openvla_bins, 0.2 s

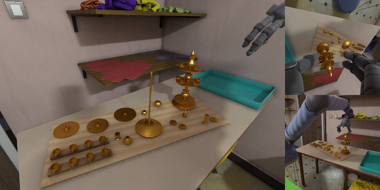R 437 -189 571, -52 73 45, -64 2 -77, 75, tips 0 -57 177, 15 41 171, -15 41 171. Camera 478, 2 -87 -49

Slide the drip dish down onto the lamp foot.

106 128 106 131 111 143 95 128 133 127 128 122 124 128 122 124
